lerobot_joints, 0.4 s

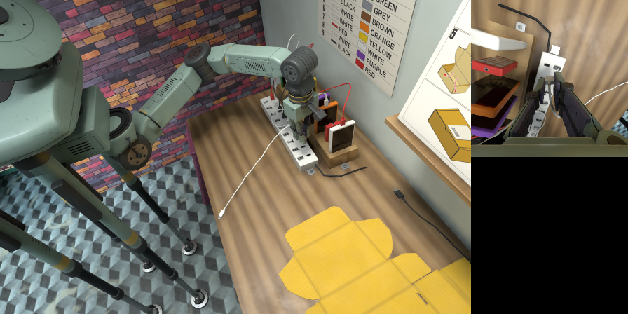R joints -35 102 79 92 77 100 14, 743 -114 126, 0 0 -100, -96 -29 0, 14. Torso joints 596. Base. Camera 497 -696 798, 3 66 -75, 94 -28 -20
{"j1.pos": -35.0, "j2.pos": 102.4, "j3.pos": 78.8, "j4.pos": 91.9, "j5.pos": 77.1, "j6.pos": 100.4, "j7.pos": 13.5, "grip.pos": 12, "t1.pos": 596.5, "forward.pos": 0.0, "left.pos": 0.0, "turn_left.pos": 0.0}

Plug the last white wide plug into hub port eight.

{"j1.pos": -38.0, "j2.pos": 101.1, "j3.pos": 82.1, "j4.pos": 92.1, "j5.pos": 78.4, "j6.pos": 97.4, "j7.pos": 33.3, "grip.pos": 5, "t1.pos": 596.8, "forward.pos": 0.0, "left.pos": 0.0, "turn_left.pos": 0.0}
